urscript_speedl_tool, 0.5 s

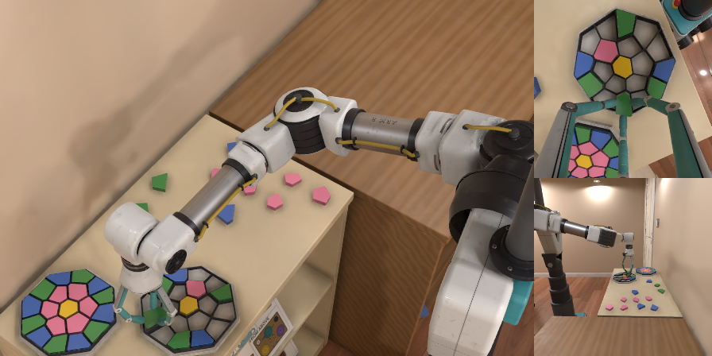R -215 1379 752, 0 100 0, -9 0 -100, 28, tips 0 -20 199, 19 10 199, -17 10 199. Base. Camera 1418, 1 78 62, 100 -1 0

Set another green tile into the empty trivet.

speedl(in_tool([0.001, 0.001, 0.004, 0.02, 0.00, 0.02]), a=5)
rq_move(235)
set_thumb([0.000, 0.000, 0.000])
set_index([0.000, 0.000, 0.000])
set_middle([0.000, 0.000, 0.000])
set_base([0.000, 0.000, 0.000])
